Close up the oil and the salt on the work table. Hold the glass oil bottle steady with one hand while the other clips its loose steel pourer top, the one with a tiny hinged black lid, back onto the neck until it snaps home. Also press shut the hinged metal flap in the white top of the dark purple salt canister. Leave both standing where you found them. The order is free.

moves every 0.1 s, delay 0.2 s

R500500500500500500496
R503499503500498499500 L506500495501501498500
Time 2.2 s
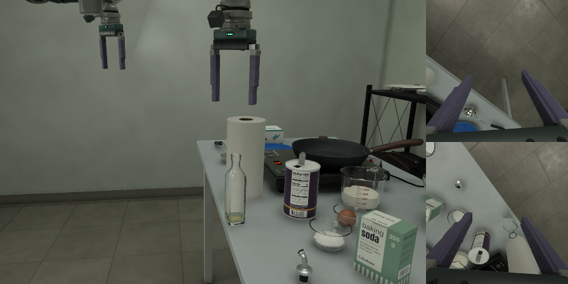C515 R508525427500600500417500556080e509451374 L410513549500600500417500556080e367452513

R508497508500494498500 L515501487503504496500
R515495514500489496500 L527503476505507492500
R520494520500485495500 L537504466507509489500
R524493523501483494500 L543504460508510487500
R525492525501482493500 L545504458508511486500
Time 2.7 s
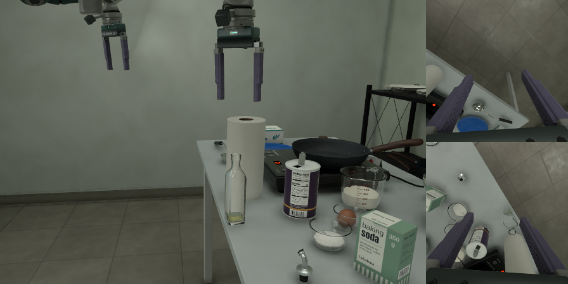C515 R512524431503600500412503547076e509453376 L417513543507600505421503561080e365454512

R526491525500481493500 L547504457508511485500
R525492526500481493500 L547503456508511485500
R526492526501481493500 L547503456508512485500
R525492525501482493500 L546503457508512486500
R525491525501482493500 L546502457508511486500
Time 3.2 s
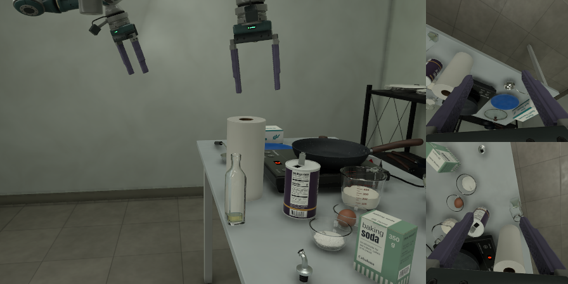C515 R524520443514599503403513518076e510459385 L439515522532593516435510575080e364461509

R525491526501481493500 L546502456508511486500e520520488
R525491526501481493500 L546502456508511486500
R526491526501481492500 L547502456509512485500
R525491525500481492500 L546502456509512485500
R525492526500481493500 L545502456509511486500
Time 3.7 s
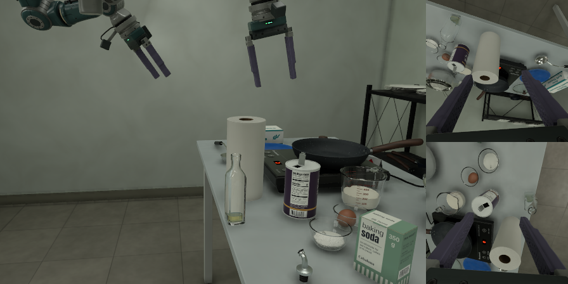C515 R536516456522597510404524488076e512460394 L462516501556581520453511588080e373471503

R525492527501481493500 L546501455509511486500
R525491526501482493500 L545501456508511486500e526515475
R524491525501482493500 L544501457508511486500e525512475
R523491525501482493500 L543501457509511486500e525510473
R520493521501484494500 L537501462508510488500
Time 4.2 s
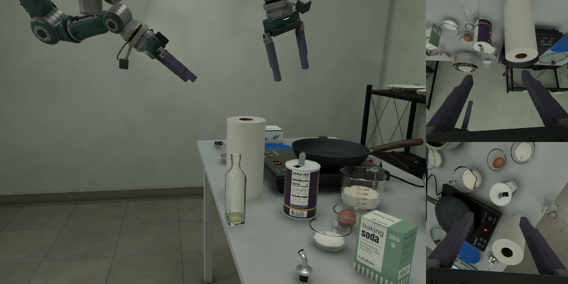C515 R550511470529594519417535456076e513459406 L486517477578560517475506597080e388482488

R515495517500488495500 L528501471506508491500
R509497510500493497500 L517501483503505495500
R504498505
hold
L500501501500500500500
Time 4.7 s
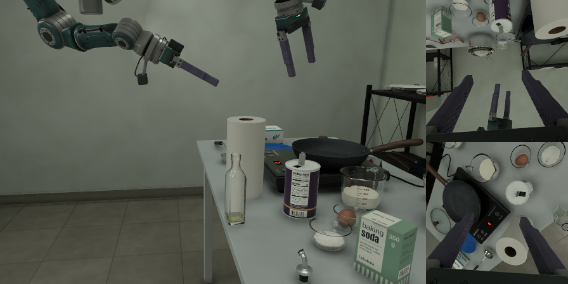C515 R556509477532591525429540442076e513457412 L499517464587547512486500599080e396485480

hold
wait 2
R500503499e500503499 L499503500e500503501
R500508499e500508499 L500508500e500508501
R500514500e500514499 L500514500e500514500
R500519500e500519500 L500519500e500519500
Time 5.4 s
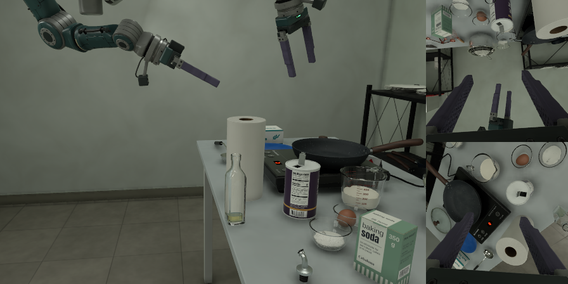C515 R556510477532591525429541443076e513457412 L499518464587547512486500599080e396485480

R500523500e500522500 L500523500e499522499
R500528500e499525500 L500528500e499524498
R500528500e499525500 L500528500e499524498
R500525500e500524500 L500525500e499523499
R500522500e500523499 L500523500e500523500
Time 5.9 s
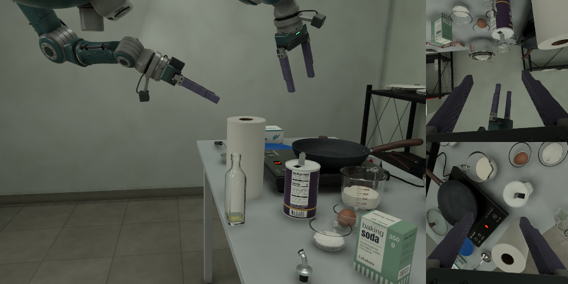C515 R556521477532591525429541443076e513466411 L499529465587547512486500599080e396494479

R500523500e500523499 L500523500e500523501
R500524500e500523499 L500523500e500523500
R500522500e500523500 L500522501e500523500
R500522500e500523500 L500523500e500523500
R500522500e500523500 L500522500e500523501
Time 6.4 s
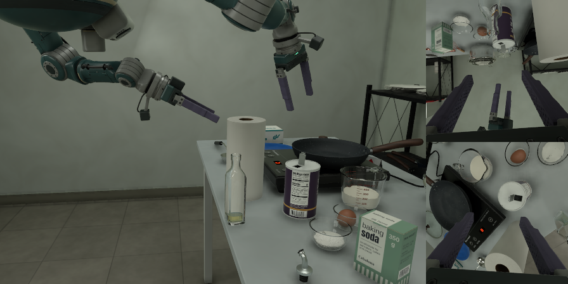C515 R556532477532591525429541443076e513478411 L499540465587547512486500599080e396505479

R500523500e500523500 L500523500e500523500
R500524500e500523500 L500523500e500523500
R500522500e500523499 L500523500e500523500
R500522500e500523499 L500522500e500523501
R500523500e500524500 L500524500e500524500
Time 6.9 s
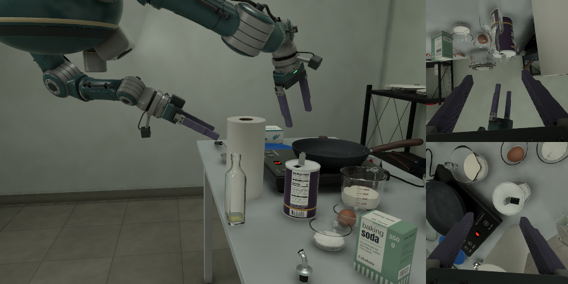C515 R556544477532591525429541443076e513489412 L499552465587547512486500599080e396517479

R500524500e500523500 L500523500e500524500
R500524500e500524500 L500524500e500524500
R500524500e500524500 L500523500e500524500
R500523500e500524500 L500523500e500523500
R500524500e500523500 L499524500e500523500
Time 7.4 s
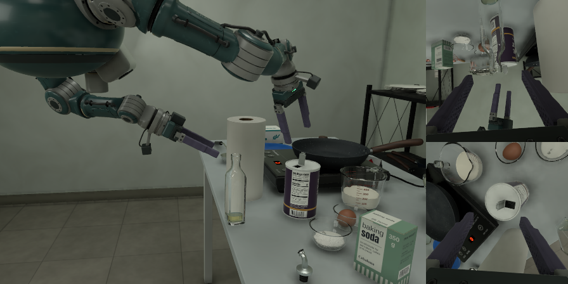C515 R557556477532591525429541443076e513503411 L499564465587547512486500599080e396531479

R500521500e500522499 L500522500e500522501
R500517500e501521499 L500518500e500522502
R500511500e501516499 L500511500e501517502
R500506501 L500506500e500509502
R500502501
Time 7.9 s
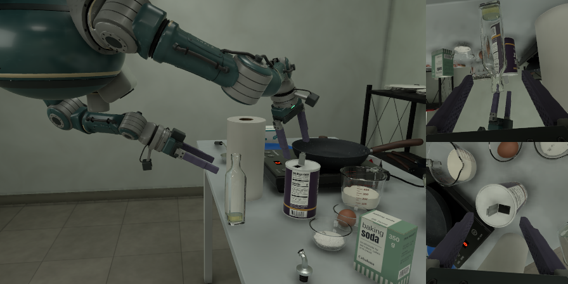C515 R556565476532591525429541443076e513512411 L499573465587547512486500599080e396539479

hold
hold
hold
R502507501
R504514502 L500500500
R505520502
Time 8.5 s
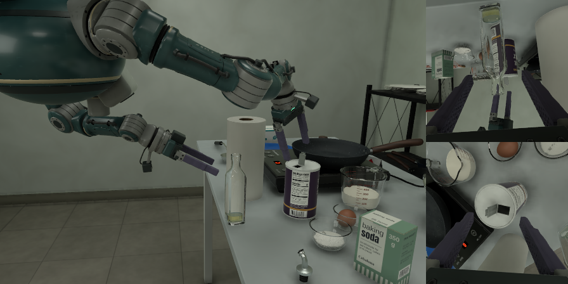C515 R556566477532591525429541443076e513514412 L499574465587547512486500599080e396542480

R505521502
R505520503
R504517502500500500465
R500512500
R496507496
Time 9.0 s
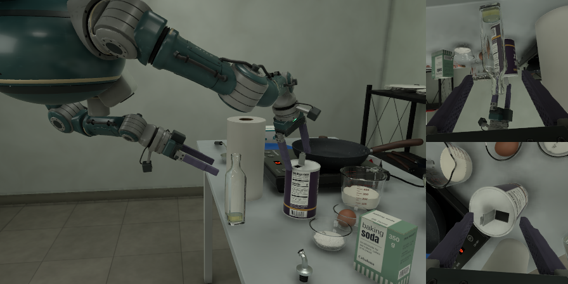C515 R559574478532592525429540443076e512516415 L499574465587547512486500599080e396542480

R495504496
R496502496
R497502497
hold
hold
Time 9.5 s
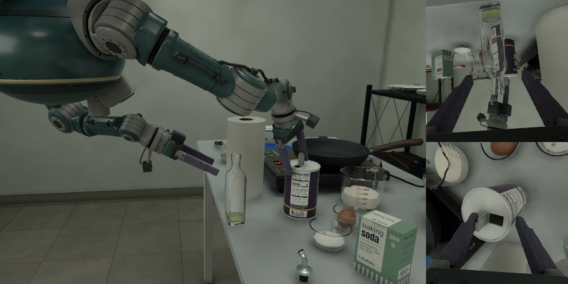C515 R557578477532591525429541443053e511518413 L499574465587547512486500599080e396542480

R500500500500500500497
R500500500500500500490
R500500500500500500490
hold
R500500500500500500507
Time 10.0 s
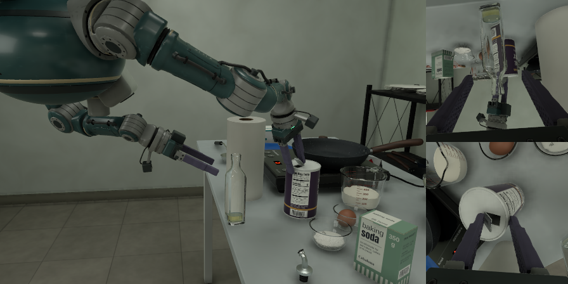C515 R557578476532591525429541443041e511518413 L499574465587547512486500599080e396542480

hold
hold
hold
hold
hold
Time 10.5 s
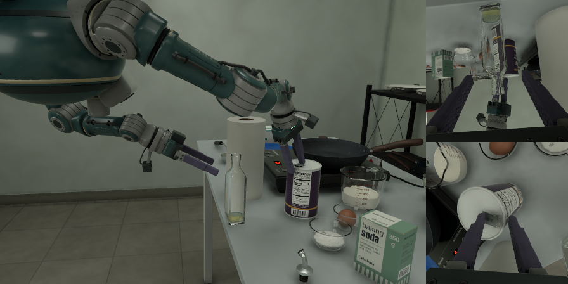C515 R557578476532591525429540443041e511518413 L499574465587547512486500599080e396542480

hold
R495499496
R490497493
R488499491
R490502493
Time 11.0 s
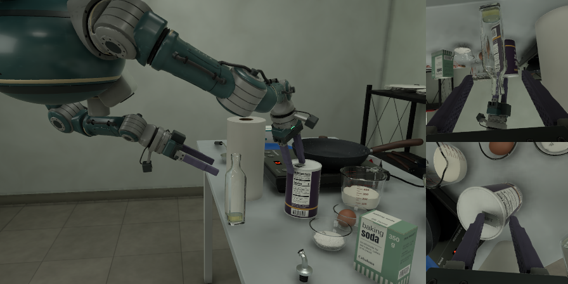C515 R556578476532591525429541443041e511518410 L499574465587547512486500599080e396542480

R493506495
R497508497
R498510498
R497512497
R496513496
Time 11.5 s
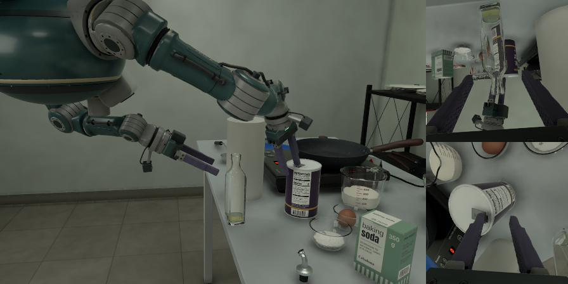C515 R553578473532591526429541443041e511519407 L499574465587547512486500599080e396541480

R496516496
hold
hold
R496504496
R497492496497500503516
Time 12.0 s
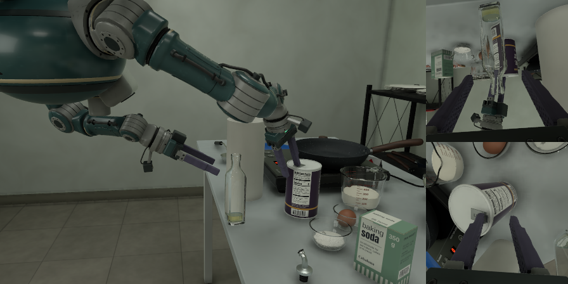C515 R553579473534590528430544444042e511520405 L499574465587547512486500599080e396541480

R498482490499503504500
R500477483501508505500
R499488470503513506500
R496504462504516507500
R495514457505518508500
